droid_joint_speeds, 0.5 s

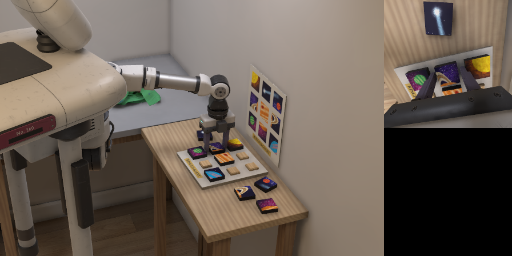R joints -51 95 99 90 85 81 -108, 796 69 31, 0 1 -100, 94 -34 -1, 57. Torso joints 603. Camera -448 -1127 1126, 59 62 -51, 73 -68 2

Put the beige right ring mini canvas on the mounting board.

[0.00, 0.03, -0.03, 0.00, -0.03, 0.03, 0.01, 0.37, 0.000]
